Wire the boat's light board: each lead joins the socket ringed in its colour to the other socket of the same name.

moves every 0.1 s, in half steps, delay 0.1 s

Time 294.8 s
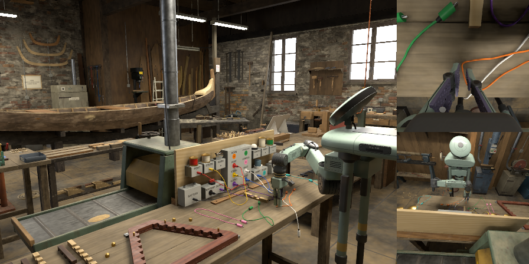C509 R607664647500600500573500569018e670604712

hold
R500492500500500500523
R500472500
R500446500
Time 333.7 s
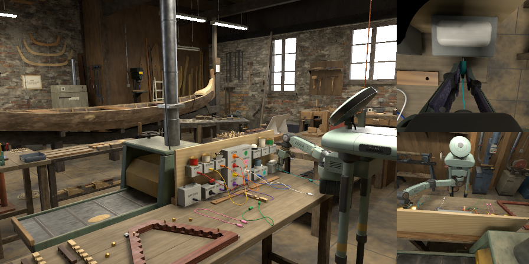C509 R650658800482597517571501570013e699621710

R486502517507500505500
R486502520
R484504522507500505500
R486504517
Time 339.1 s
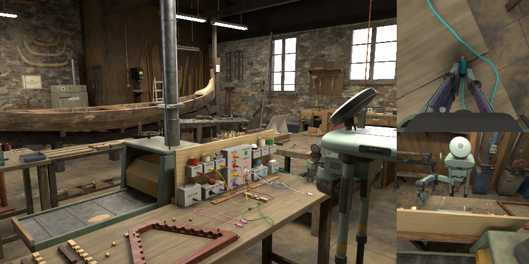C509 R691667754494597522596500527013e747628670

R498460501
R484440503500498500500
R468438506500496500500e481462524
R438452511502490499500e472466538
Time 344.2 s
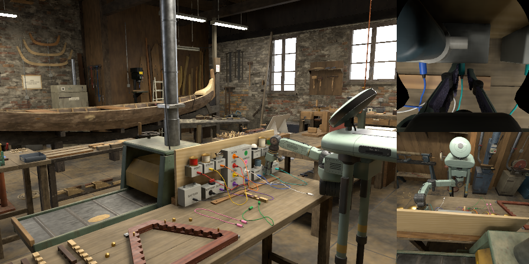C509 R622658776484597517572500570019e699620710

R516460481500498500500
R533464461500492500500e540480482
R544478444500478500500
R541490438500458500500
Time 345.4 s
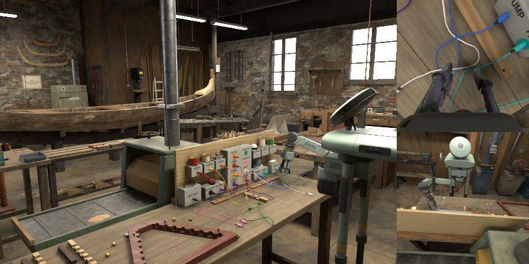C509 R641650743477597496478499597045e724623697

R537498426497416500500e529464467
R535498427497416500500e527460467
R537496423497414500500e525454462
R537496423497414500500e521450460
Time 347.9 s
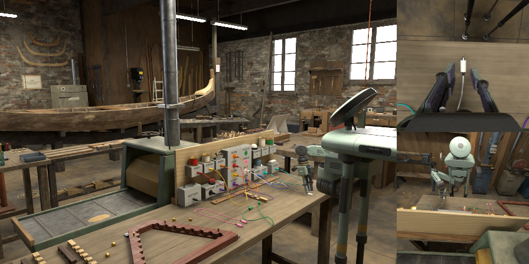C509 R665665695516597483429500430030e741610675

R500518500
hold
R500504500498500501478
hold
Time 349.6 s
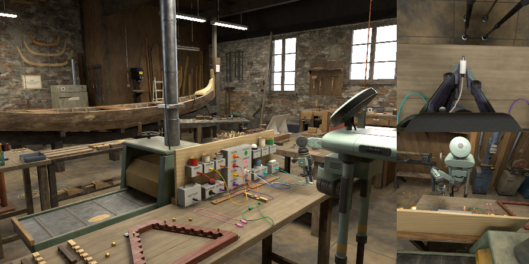C509 R665646695515597483428499431013e739601673

R475454551500552500500e473484526
R471474562500570500500e473500533
R470482566500580500500e476502531
R470484566500582500500e478502527
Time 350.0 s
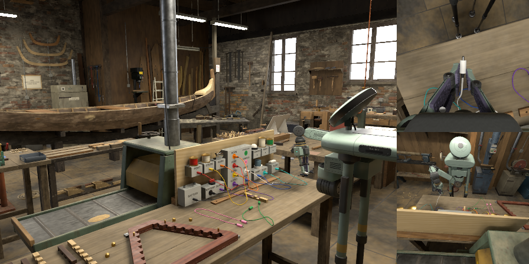C509 R659634707507597477406499467013e732596679

R470486566502582499500e480504525
R470486566502584499500e480504523
R468486567503584500500e481504521
R468486567501582502500e480496517
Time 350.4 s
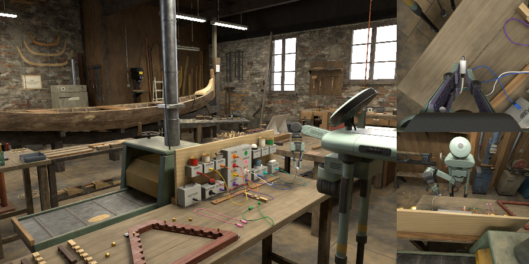C509 R653631721494597477404500527013e727597685

R468486567501582502500e481504521
R471484567500582500500e480500520
R470486566502582499500e479506521
R470486566502582499500e477498517
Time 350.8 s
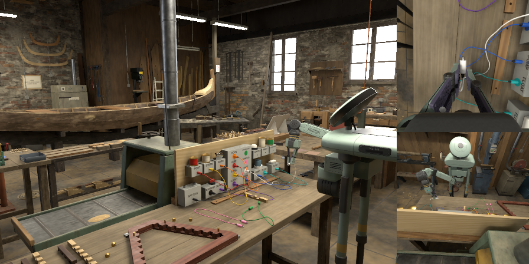C509 R647628735482597484436500577013e722597689

R470486566501582502500e476504521
R471484567501582502500e475494517
R471484567503582500500e469494519
R469484569502584499500e463490521
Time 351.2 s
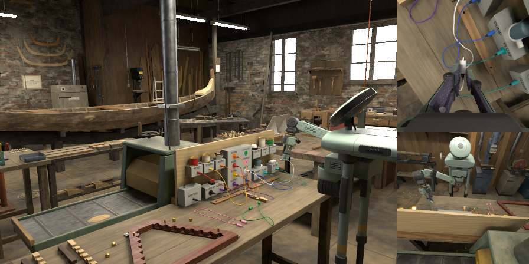C509 R640624749476597497491500600013e716596694

R470484566503582500500e460496524
R470486566503582500500e456492522
R469490559503578500500e453494522
R471492549502564499500e453502525
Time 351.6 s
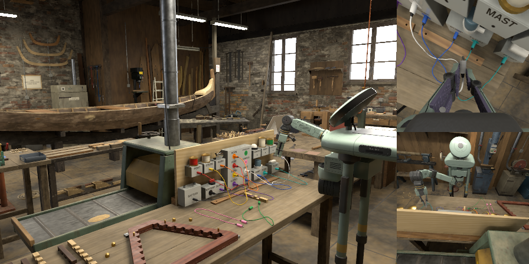C509 R634621763479597512549500587013e706595699

R473496539500548500500
R478500527501530502500
R485500516503514500500
hold
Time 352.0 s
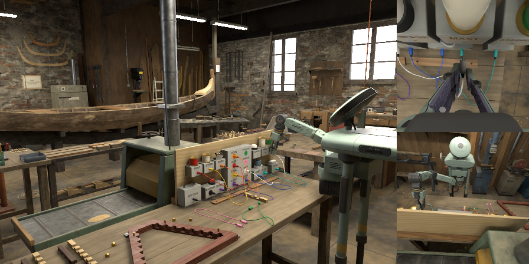C509 R629621770483597517572500569013e700595702

hold
hold
R500500500
hold
hold
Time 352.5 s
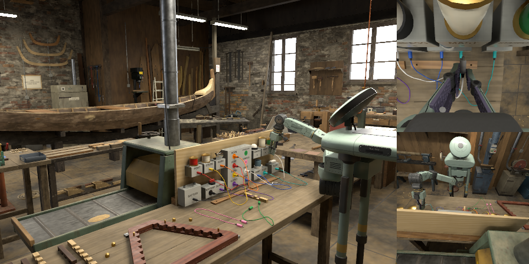C509 R628621771484597519573499568013e699595702

R498500504
R494500508497498500500
R488502513497496500500
R485502516499494498500
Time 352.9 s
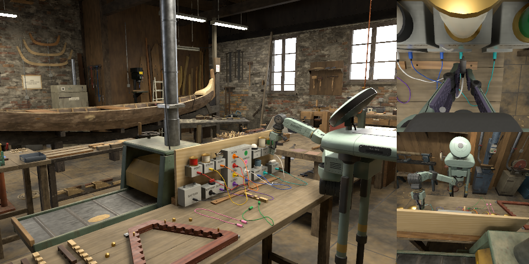C509 R627621773484597517572500569013e696595703

R487500516
R488500513500498500500
R490500513
R489500515501500502500
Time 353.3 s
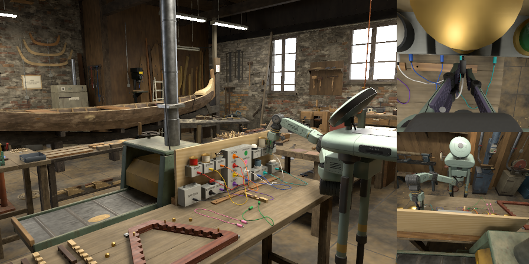C509 R625621775484597516571500570013e693596705

R487502516504500505500
R487504519508500506500
R484504522
R484502522
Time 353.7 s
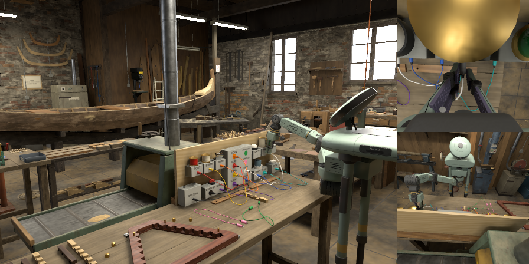C509 R624621777482597517570501571014e691597706

R486504517
R490504513e499496498
R495502507503502500500e502492496
R500500500499502498500
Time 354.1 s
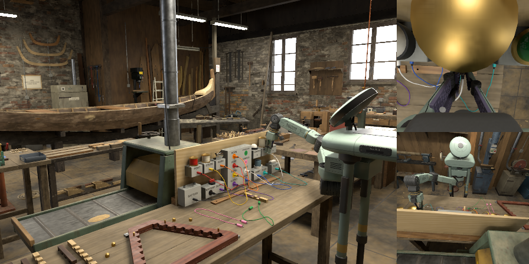C509 R623621778483597517571500571013e689596706

hold
hold
hold
hold
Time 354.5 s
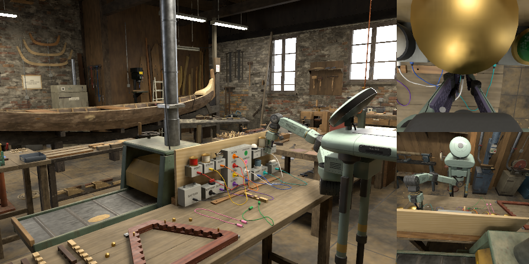C509 R623621777483597516571501571013e689596706

hold
R500500500500500500510
R500500500500500500506
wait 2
R503492497500500500526
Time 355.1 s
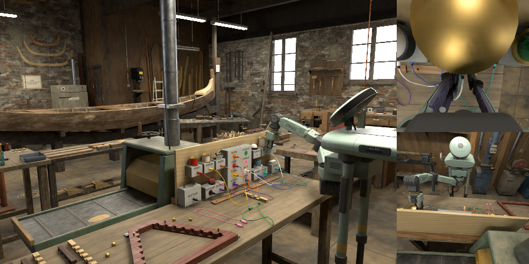C509 R623621777483597516571501571019e689596706

R505474496
R517464483
R534466463
R553478439e576484466
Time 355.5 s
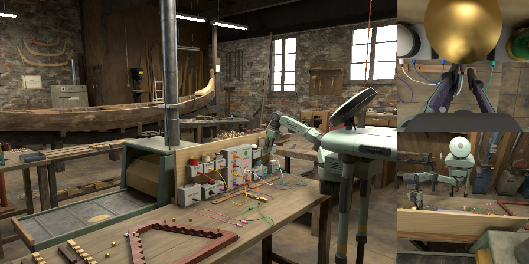C509 R624616776483597516571501571019e689594705

R562492412
R555508389e606522461
R536520371e596530462
R508528366e574520463
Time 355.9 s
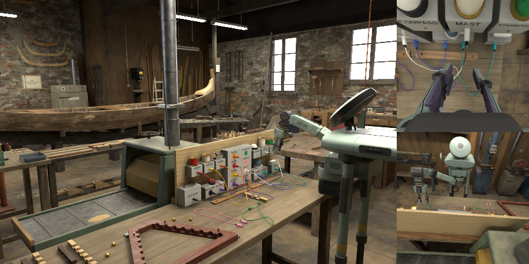C509 R635614759483597517571500570045e709594697

R478532371e543506473
R456536385497504500500e515498487
R441538398497512500500
R434536402497522500500e474502519
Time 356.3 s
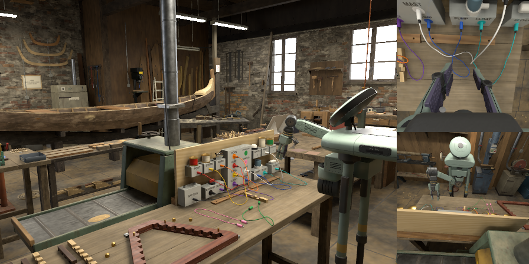C509 R633620733484597518572499569045e720596690

R432534403497530500500
R433536404497536500500e450492530
R436534407497538500500e441488533
R433534407498538501500e426496540
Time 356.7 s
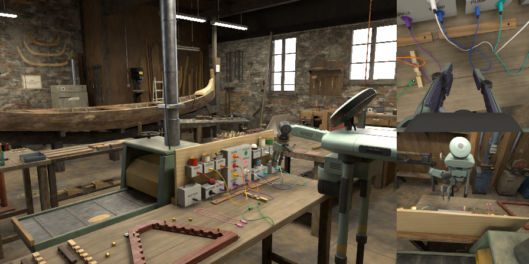C509 R617629710489597521587499550045e709593696

R434536409498538501500e415496539
R435536406498540501500e402490534
R435534406498540501500e388494533
R436532407498540501500e380494527
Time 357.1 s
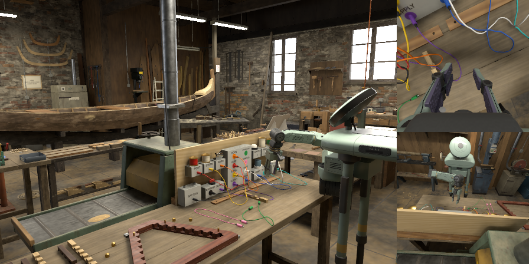C509 R604636690495597523597500524045e689591703

R435536406498540501500e371498519
R437540409498540501500e369508513
R437548409498538501500e367510502
R445556421498534501500e386504490
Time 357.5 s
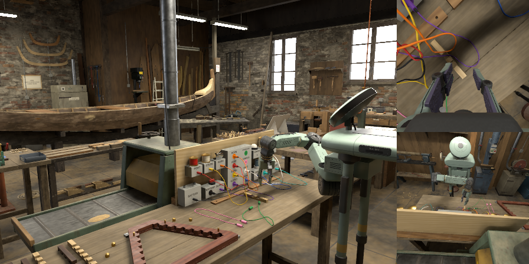C509 R590644670501597523600500495045e661592706

R456562437498528501500e405524494
R472554458498518501500e432540503
R486538481498508501500e463534506
R495518494
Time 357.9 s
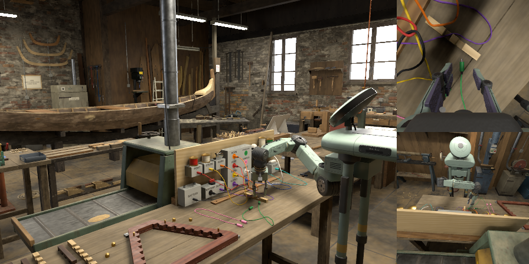C509 R582656659506597523598499478045e646597705

R499506498
hold
hold
hold
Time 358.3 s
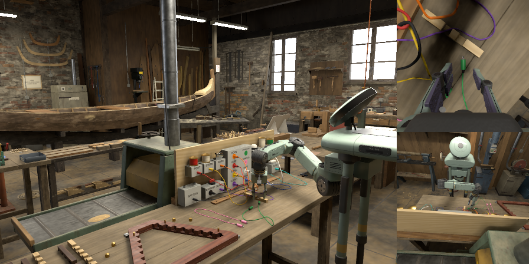C509 R582658658505597522598500478045e645597706

hold
R500500500500500500485
hold
hold
hold
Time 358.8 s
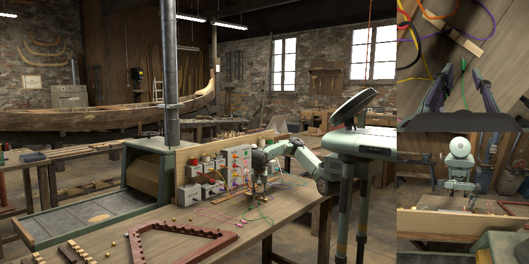C509 R582658658505597522598500478038e645597706

hold
hold
R501508502
R501522502
R500534500
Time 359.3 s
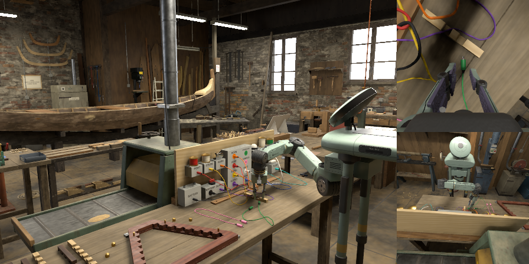C509 R582659658505597522598500478030e645598706

R502542499
R502538499500498500500
R500524500
R500512500
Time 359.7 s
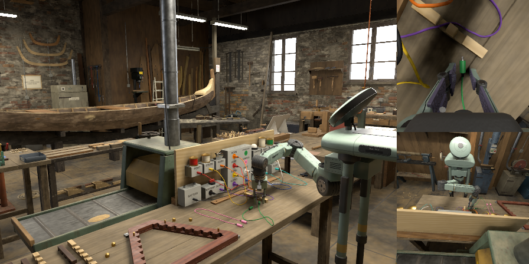C509 R582666658505597522598500479030e644602707

R500504500
hold
R500502500500500500478
hold
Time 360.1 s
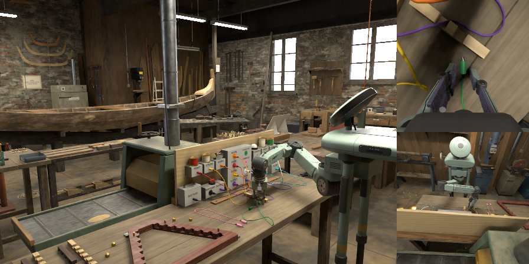C509 R582667658505597522598500479030e644602707

hold
hold
hold
hold
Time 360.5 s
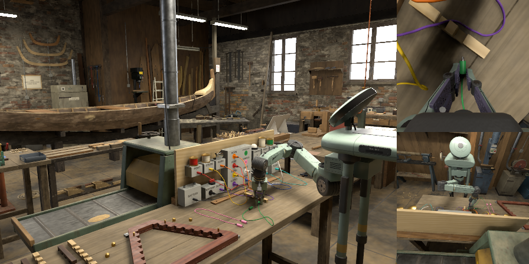C509 R582667658504597522598500479014e644602707

hold
hold
R511478506
R525458513
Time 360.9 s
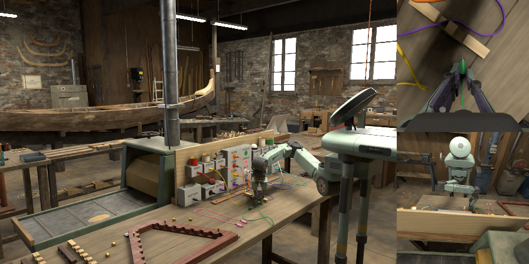C509 R583666659505597522598500479013e645602707

R548456525
R565466536e587488512
R580474544
R587478546
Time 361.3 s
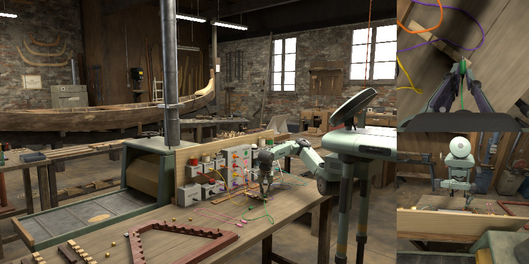C509 R593658664504597522598501479013e657600709

R589480548
R590480549e621514493
R590480549e628496474
R589480548e629498466
